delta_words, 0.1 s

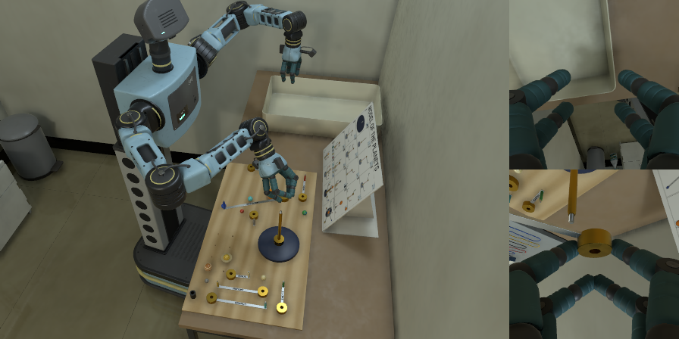R 95 937 817, 45 76 -47, 73 -1 68, 25, tips 18 -20 130, 19 21 131, -19 5 125, -19 -5 125. L 140 903 1416, 0 100 0, -34 0 -94, 43, tips 19 30 131, 19 -29 131, -19 -29 131, -19 29 131. Base. Camera 1175, 0 71 70, 100 0 0

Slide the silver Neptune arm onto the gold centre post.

R left 10 down 11 near 29 tipnear 1 cw 8 close 15t500526488i500461477m500479486r500521486 L right 0 tipaway 0 open 1t500500500i500500501m500500501r500500501 B500500500
